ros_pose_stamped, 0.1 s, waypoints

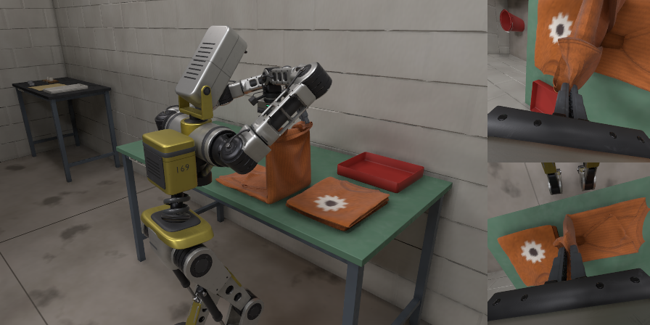R 340 -40 1093, 0 -1 -100, -12 99 -1, 8. L 548 -10 1092, 6 -47 -88, -11 88 -47, 3. Base. Camera -564 -1053 1506, 56 74 -36, 79 -61 -2
right_pose: {position: {x: 0.3401, y: -0.0402, z: 1.0928}, orientation: {x: 0.059, y: -0.998, z: 0.003, w: 0.000}}
right_gripper: {position: 0.0080}
left_pose: {position: {x: 0.5484, y: -0.0098, z: 1.0921}, orientation: {x: -0.060, y: 0.968, z: -0.242, w: 0.017}}
left_gripper: {position: 0.0033}
base: {forward: 0.0000, left: 0.0000, turn_left: 0.000}

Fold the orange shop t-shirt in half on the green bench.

right_pose: {position: {x: 0.3326, y: 0.0220, z: 1.0481}, orientation: {x: 0.064, y: -0.998, z: 0.003, w: 0.002}}
right_gripper: {position: 0.0075}
left_pose: {position: {x: 0.5409, y: 0.0525, z: 1.0474}, orientation: {x: -0.060, y: 0.969, z: -0.237, w: 0.016}}
left_gripper: {position: 0.0019}
base: {forward: 0.0000, left: 0.0000, turn_left: 0.001}
